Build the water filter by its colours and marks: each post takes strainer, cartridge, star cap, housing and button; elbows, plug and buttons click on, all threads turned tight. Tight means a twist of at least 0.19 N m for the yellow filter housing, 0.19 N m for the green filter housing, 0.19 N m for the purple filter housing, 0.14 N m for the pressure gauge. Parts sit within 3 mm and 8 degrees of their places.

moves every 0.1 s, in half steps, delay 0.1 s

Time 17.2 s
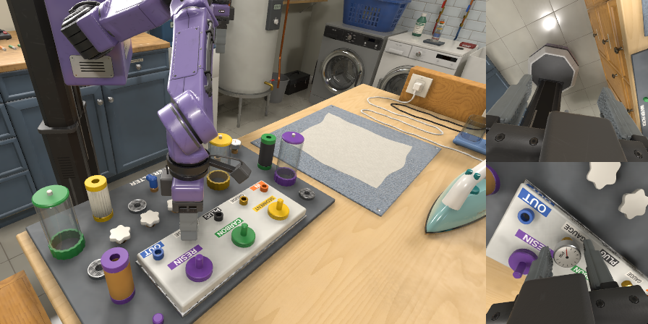C534 R485606355500600500480500598045e472516430 L484564514500600500523500403094e440505585

R498500500500350500500e493492493
R500500500500350500500
R500500500500350500500
R500498502500350500500e489486489
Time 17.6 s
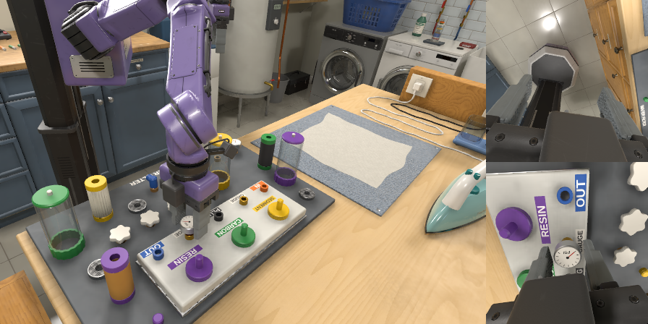C534 R485606354500600500413500549045e471514429 L484564514500600500523500403094e440505585

R500498500500350500500
R498498500500350502500
R500500500500350500500e484484486
R500500500500350500500
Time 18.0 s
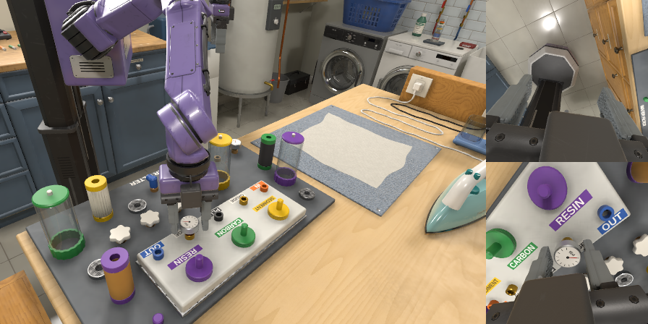C534 R485606355500600500406500466045e468512427 L484564514500600500523500403094e440505585

R500500500500350500500
R500498500500350500500e480482484
R500498500500350500500
R500500502500350500500
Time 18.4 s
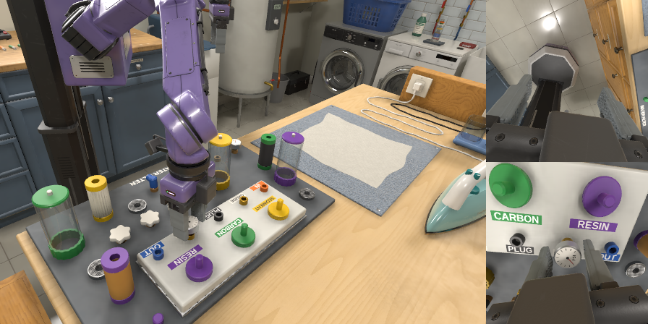C534 R485606354500600500465500407045e465509424 L484564514500600500523500403094e440505585

R500500502500350500500
R498500500500350500500e473480479
R498500500500354500500
R500498500500374500500
